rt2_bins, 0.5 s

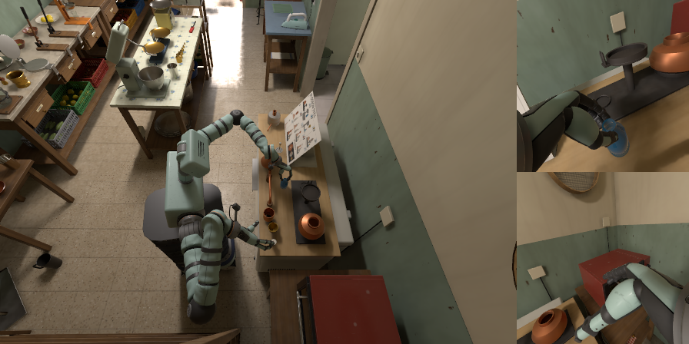R 362 -320 366, 73 30 -61, 39 -92 2, 81, tips 13 -10 103, 18 89 104, 3 90 105. L 575 65 87, -4 -42 -91, -99 10 0, 19, tips 13 -21 105, 18 -54 105, 4 -52 106. Base. Camera 259 -603 1245, 12 53 -84, 98 -17 4

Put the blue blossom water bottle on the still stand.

0 128 128 128 128 128 128 0 128 128 128 128 128 128 128 128 128 131 128 135 128 128 130 248 129 120 126 128 133 127 128 130 127 128 128 128
